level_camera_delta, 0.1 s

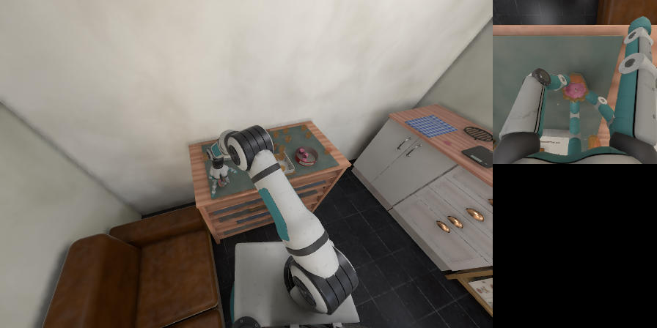R -151 839 562, 0 100 0, -80 0 60, 36, tips 0 -25 145, 105 -34 136, 15 22 145, -16 21 145, -102 -33 138. Base. Camera 899, 0 77 64, 100 0 0

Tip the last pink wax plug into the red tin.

R503489501502499501485t500513494i495502504m493490495r507490495l505502503 B500500500
